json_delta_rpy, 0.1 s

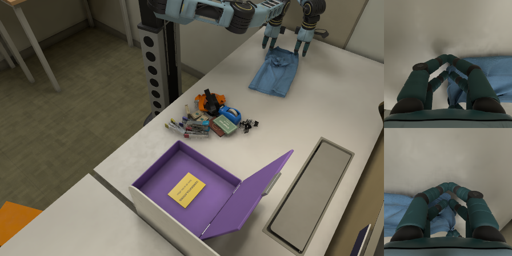R 392 182 791, -4 10 -99, -5 99 10, 0, tips 19 -4 131, 19 6 133, -19 8 131, -19 -8 130. L 544 204 790, 3 2 -100, 0 -100 -2, 0, tips 19 4 131, 19 -6 133, -19 -5 132, -19 10 130. Base. Camera 586 -1025 1563, -29 57 -77, 89 45 0

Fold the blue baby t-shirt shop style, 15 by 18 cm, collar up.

{"right": {"position": {"x": 0.0, "y": -0.1, "z": 0.4}}, "left": {"rotation": {"roll": 0.2, "pitch": 0.0, "yaw": 0.0}}}
